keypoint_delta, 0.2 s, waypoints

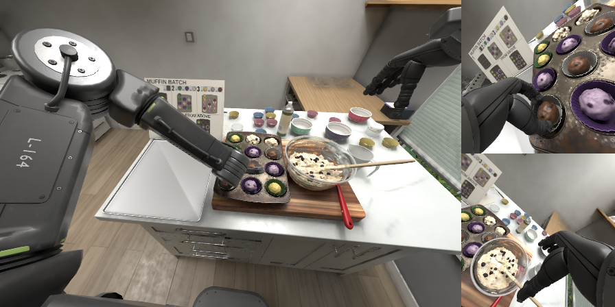R 320 147 310, 0 100 0, 11 0 99, 81, tips 13 -10 103, 18 89 104, 3 90 105, -11 90 102, -24 88 86. L -14 440 322, 0 100 0, 28 0 -96, 40, tips 13 -11 104, 20 -64 106, 5 -64 106, -8 -35 48, -18 -34 44. Base. Camera 1439, 0 70 71, 100 0 0

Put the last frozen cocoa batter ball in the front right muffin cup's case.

R500500500500500500500500500 L500488500504501487497500512t500508500i500491500m500491500r500501502l501501501 B500500500
